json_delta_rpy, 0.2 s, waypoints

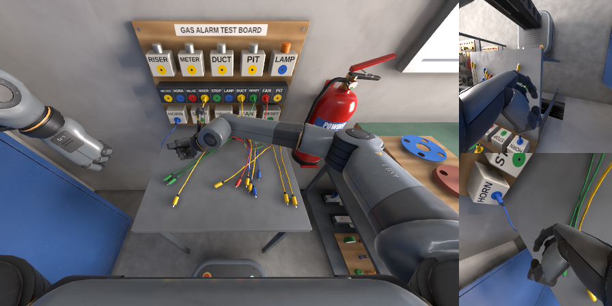R 509 219 851, -8 98 -18, 44 -13 -89, 7, tips 18 30 107, 25 63 109, 6 44 75, -13 41 66. L 408 372 954, 62 30 -72, 44 63 64, 6, tips 17 -30 107, 25 -63 109, 6 -44 75, -13 -40 67. Base. Head 0 50. Camera 128 0 1280, 65 0 -76, 0 -100 0

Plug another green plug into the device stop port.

{"right": {"position": {"x": -13.2, "y": -1.6, "z": 1.1}, "rotation": {"roll": -7.8, "pitch": -12.2, "yaw": 11.9}, "grip": 0.07, "thumb": {"thumb_x": 0.0, "thumb_y": 0.1, "thumb_z": 0.0}, "index": {"index_x": -0.3, "index_y": 0.4, "index_z": -0.6}, "middle": {"middle_x": 0.0, "middle_y": 0.0, "middle_z": 0.1}, "ring": {"ring_x": -0.2, "ring_y": -0.3, "ring_z": -0.3}}, "left": {"position": {"x": -0.3, "y": 0.0, "z": 0.1}, "thumb": {"thumb_x": -0.1, "thumb_y": -0.1, "thumb_z": 0.0}, "index": {"index_x": -0.1, "index_y": -0.1, "index_z": 0.0}, "middle": {"middle_x": 0.0, "middle_y": -0.1, "middle_z": 0.5}, "ring": {"ring_x": 0.0, "ring_y": 0.0, "ring_z": 0.1}}}
